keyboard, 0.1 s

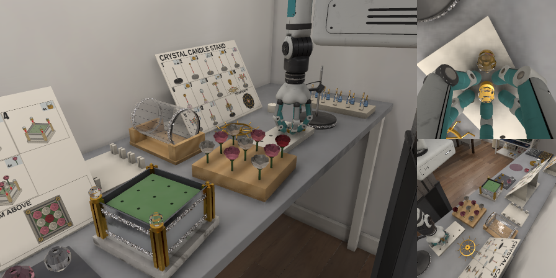R 257 395 951, 0 100 0, -59 0 -81, 34, tips 0 -25 147, 24 -8 147, 15 20 146, -14 20 146, -24 -8 147. Base. Camera 431, -1 41 91, 100 3 0

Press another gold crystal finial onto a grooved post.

-
